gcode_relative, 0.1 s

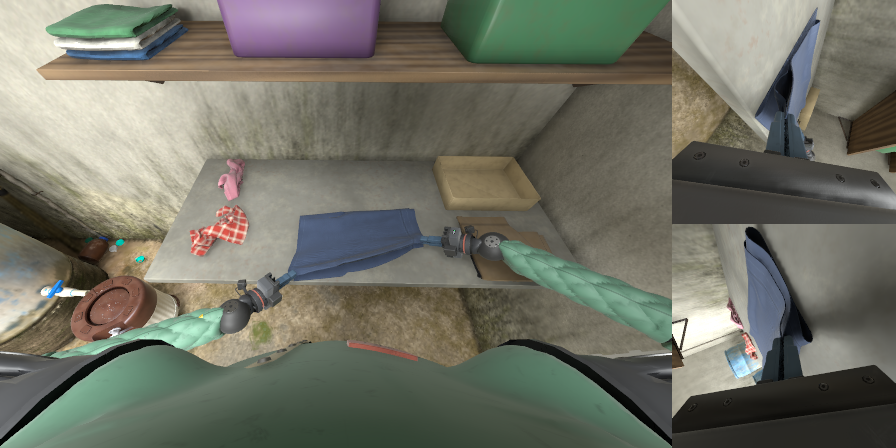R 548 -325 864, 41 76 -50, -24 -44 -86, 3. L 415 147 862, 70 -63 -34, 25 -23 94, 3. Base. Head 0 55. Camera 128 -1 1573, 57 0 -82, 0 -100 0

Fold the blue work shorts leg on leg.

T1 G91 G1 X-0.1 Y0.5 Z-1.3 A0.0 B0.0 C0.0 S0.0
T2 G91 G1 X0.0 Y-0.7 Z-1.5 A0.0 B0.0 C0.0 S0.3
